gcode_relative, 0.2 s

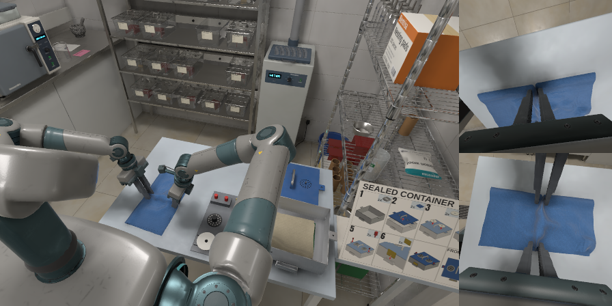R 530 94 16, 2 29 -96, 100 -7 0, 15. L 539 226 17, -2 -30 -95, 100 -8 0, 16. Base. Camera -52 -285 912, 71 19 -68, 27 -96 2

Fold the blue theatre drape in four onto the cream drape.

T1 G91 G1 X-0.4 Y0.0 Z0.0 A0.0 B0.0 C0.0 S11.5
T2 G91 G1 X0.1 Y-1.0 Z0.0 A0.3 B0.5 C0.0 S9.6
